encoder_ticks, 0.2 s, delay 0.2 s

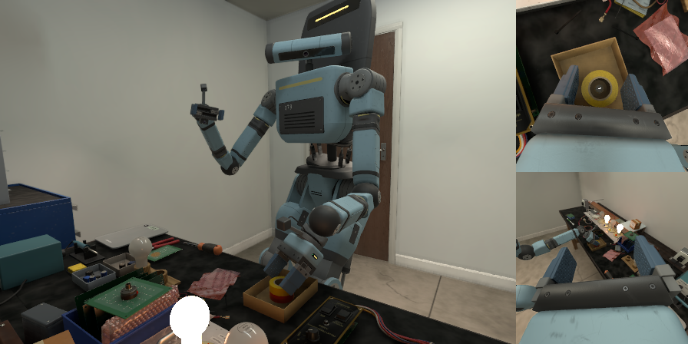R joints 31 18 -22 117 -99 58 -40, 547 -59 473, 25 97 -8, 95 -23 20, 94. L joints 11 9 20 82 32 -56 142, 645 479 50, 73 -13 -68, -17 -98 0, 69. Torso joints 436. Camera 1035 969 379, -56 -82 -13, -82 57 -3
2398,2253,1796,3378,921,2712,1587,94,2171,2150,2275,2983,2413,1414,3662,69,436

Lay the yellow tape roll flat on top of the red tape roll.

2399,2253,1797,3379,921,2712,1588,94,2155,2161,2283,3093,2401,1329,3715,91,436
